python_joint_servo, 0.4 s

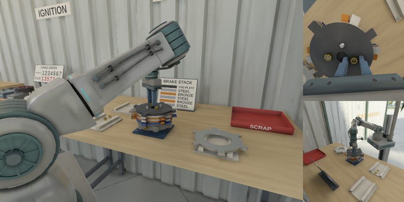R joints 0 65 72 73 -61 81 -108, 580 341 133, 0 0 -100, 9 100 0, 30. Torso joints 511. Base. Camera 89 -332 370, 57 78 -27, 81 -59 -2
arm.servo_j([0.005, 1.136, 1.252, 1.276, -1.061, 1.417, -1.889])
arm.gripper.move(0.030)
torso.move(0.511)
base.move(0.000, 0.000, 0.000)

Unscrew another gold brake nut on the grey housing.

arm.servo_j([-0.029, 1.068, 1.127, 1.269, -0.941, 1.350, -0.960])
torso.move(0.512)
